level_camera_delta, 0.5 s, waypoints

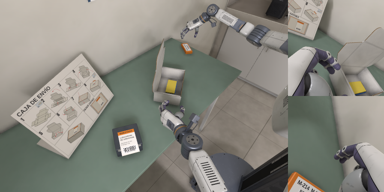R 329 631 1151, -9 97 24, -99 -5 -15, 86, tips 15 -4 125, 24 98 126, 7 98 125, -10 40 66, -21 39 60. L 134 594 469, 35 31 89, 93 0 -36, 50, tips 15 -14 124, 24 -79 125, 7 -79 126, -10 -40 66, -21 -39 60. Base. Camera 764, 0 75 66, 100 0 0

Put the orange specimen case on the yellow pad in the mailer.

R509566522503497500500t500499500i500500500m500500500r500500500l500500500 L500500500500500500501t500500500i500500500m500500500r500500499l500500500 B500500500
